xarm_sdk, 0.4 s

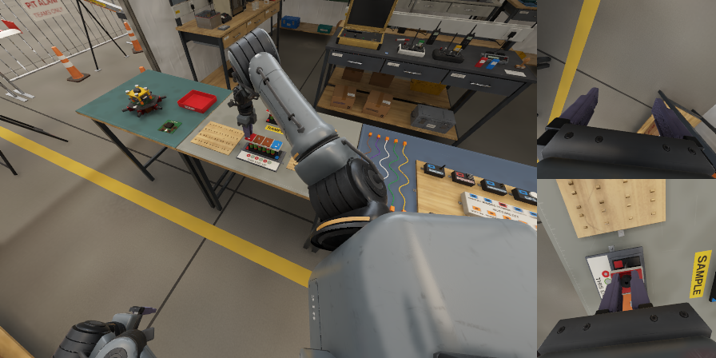R 324 -768 103, 0 0 -100, -32 -95 0, 19. L 534 29 20, 0 0 -100, 0 100 0, 94. Base. Head -85 55. Camera 166 -72 715, 5 -57 -82, -100 -8 0
right.set_servo_cartesian([323.8, -768.0, 102.9, 180.0, 0.1, -18.9])
right.set_gripper_position(168)
left.set_servo_cartesian([533.6, 29.4, 20.1, -180.0, 0.0, 180.0])
left.set_gripper_position(850)
base.move(0.0, 0.0, 0.0)
head.move(-85.3, 55.2)

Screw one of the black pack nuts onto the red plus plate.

right.set_servo_cartesian([323.7, -767.1, 100.9, 180.0, 0.0, -67.3])
right.set_gripper_position(0)
left.set_servo_cartesian([533.4, 30.0, 20.3, -180.0, 0.0, 180.0])
base.move(-0.2, -0.2, 0.0)
